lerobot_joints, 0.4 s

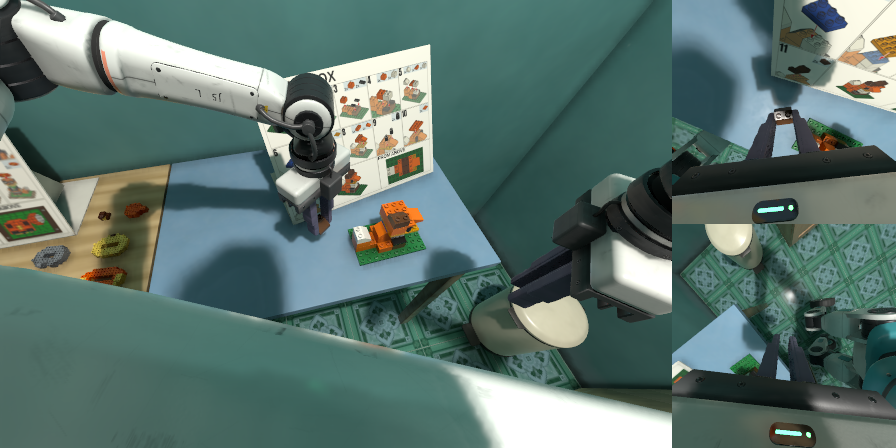R joints 85 61 -72 138 -82 101 5, 301 -220 168, 0 0 -100, -95 31 0, 17. L joints 99 30 -110 108 -87 73 138, 413 108 72, 0 0 -100, 88 -47 0, 30. Torso joints 313. Head 12 57. Camera 139 15 509, 53 11 -84, 21 -98 0
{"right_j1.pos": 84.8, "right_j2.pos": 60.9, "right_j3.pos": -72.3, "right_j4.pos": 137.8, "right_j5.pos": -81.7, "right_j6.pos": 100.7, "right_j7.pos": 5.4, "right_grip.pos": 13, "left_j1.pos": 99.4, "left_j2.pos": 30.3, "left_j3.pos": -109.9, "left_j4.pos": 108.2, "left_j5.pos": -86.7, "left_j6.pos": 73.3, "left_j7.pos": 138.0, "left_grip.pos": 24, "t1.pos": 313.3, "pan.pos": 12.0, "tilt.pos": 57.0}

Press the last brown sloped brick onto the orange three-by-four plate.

{"right_j1.pos": 84.8, "right_j2.pos": 60.9, "right_j3.pos": -72.3, "right_j4.pos": 137.9, "right_j5.pos": -81.7, "right_j6.pos": 100.7, "right_j7.pos": 5.4, "right_grip.pos": 13, "left_j1.pos": 101.2, "left_j2.pos": 15.5, "left_j3.pos": -102.4, "left_j4.pos": 93.3, "left_j5.pos": -79.7, "left_j6.pos": 80.0, "left_j7.pos": 115.3, "left_grip.pos": 16, "t1.pos": 313.3, "pan.pos": 12.0, "tilt.pos": 57.0}
